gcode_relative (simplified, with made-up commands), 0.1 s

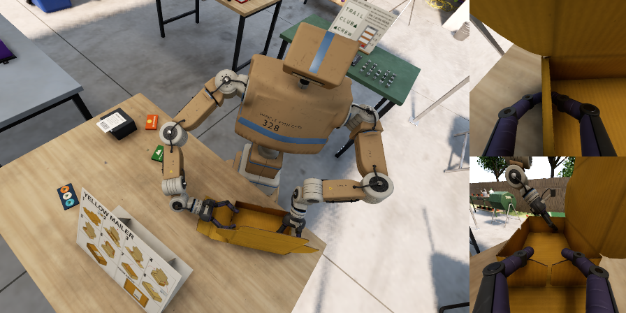R 452 -120 76, 1 99 -15, 100 -1 0, 45, tips 0 -31 146, 0 30 146. L 491 122 31, 65 0 -76, 1 -100 0, 3, tips 0 9 142, 0 -11 143. Base. Camera 721 -193 952, -54 2 -84, -20 97 15

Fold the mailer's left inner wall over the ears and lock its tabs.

T1 G91 G1 X0.0 Y0.0 Z0.0 A0.0 B0.0 C0.0 S51.3
T2 G91 G1 X0.0 Y-0.1 Z-2.9 A-0.4 B-0.7 C0.0 S0.0
T2 M100 (thumb) 0.0 3.0 2.0
T2 M100 (index) 0.0 -4.1 3.0
